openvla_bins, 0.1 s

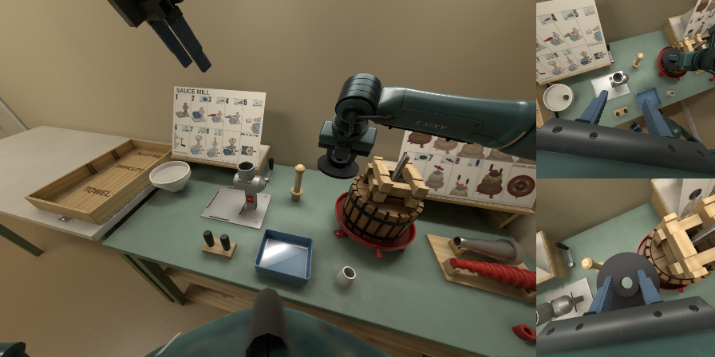R 196 -54 491, 21 38 90, 91 27 -33, 41. L -137 -215 325, 35 44 82, 70 46 -55, 60. Base. Head 0 40. Camera 563, 0 -77 -64

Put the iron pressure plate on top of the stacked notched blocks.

142 120 119 128 128 128 73 128 128 128 128 128 128 140 128 128 128 128 128
